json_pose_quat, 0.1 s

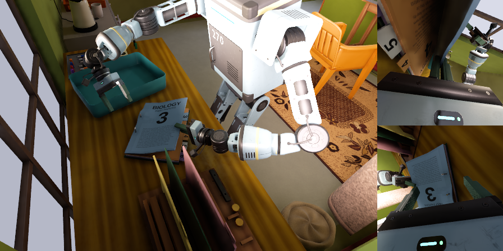R 586 -10 154, -20 64 -74, 65 -48 -59, 110. L 389 156 85, 46 -86 -23, 21 -14 97, 5. Base. Camera 664 774 813, -32 -61 -73, -90 44 2
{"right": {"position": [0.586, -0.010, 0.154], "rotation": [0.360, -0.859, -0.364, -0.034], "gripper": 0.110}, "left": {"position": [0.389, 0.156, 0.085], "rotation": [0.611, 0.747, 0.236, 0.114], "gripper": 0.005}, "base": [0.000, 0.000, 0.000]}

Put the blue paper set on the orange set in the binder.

{"right": {"position": [0.586, -0.009, 0.153], "rotation": [0.360, -0.859, -0.364, -0.033]}, "left": {"position": [0.388, 0.156, 0.076], "rotation": [0.591, 0.760, 0.252, 0.096], "gripper": 0.000}}
